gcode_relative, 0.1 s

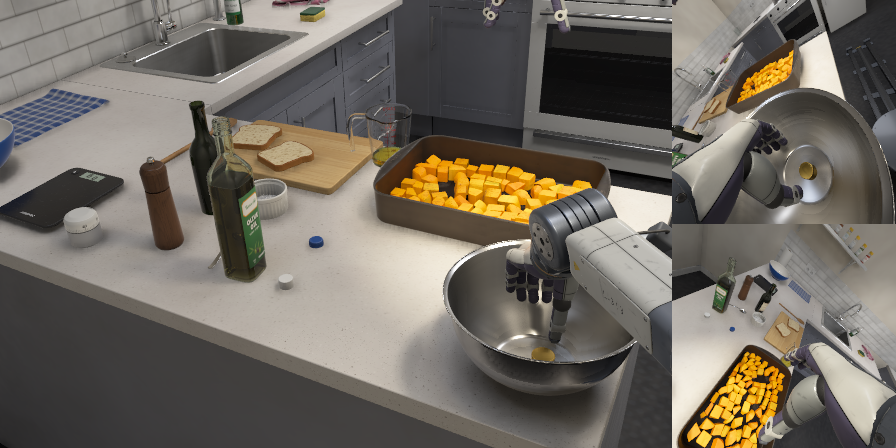R 539 -81 1287, 0 0 -100, 100 0 0, 96, tips 15 -12 123, 21 106 124, 4 106 125, -13 107 122, -28 104 102. L 383 252 1008, 0 1 -100, -47 88 1, 64, tips 15 -7 124, 21 -86 125, 4 -86 125, -12 -86 122, -28 -89 109. Camera 228 980 1595, 47 -71 -52, -86 -51 -7

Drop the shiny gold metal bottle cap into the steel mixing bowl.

T2 G91 G1 X0.5 Y-0.5 Z19.3 A0.0 B0.0 C0.0 S63.9
